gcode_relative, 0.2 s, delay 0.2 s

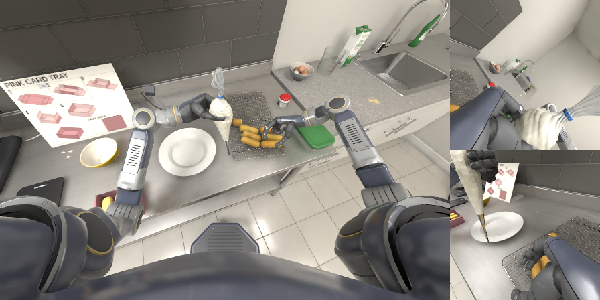R 462 -188 137, -46 45 -77, 71 71 0, 40, tips 15 19 125, 23 74 125, 6 74 125, -10 41 66, -21 39 60. L 452 2 306, -37 -93 0, -93 37 0, 15, tips 14 -19 125, 24 -49 125, 7 -49 126, -10 -41 60, -21 -41 54. Base. Head 0 58. Camera 103 0 640, 53 0 -85, 0 -100 0

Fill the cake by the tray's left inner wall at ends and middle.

T1 G91 G1 X0.0 Y0.0 Z0.0 A0.0 B0.0 C0.0 S39.9
T2 G91 G1 X0.0 Y0.0 Z0.0 A0.0 B0.0 C0.0 S0.8
M100 (base) -1.8 3.7 0.2
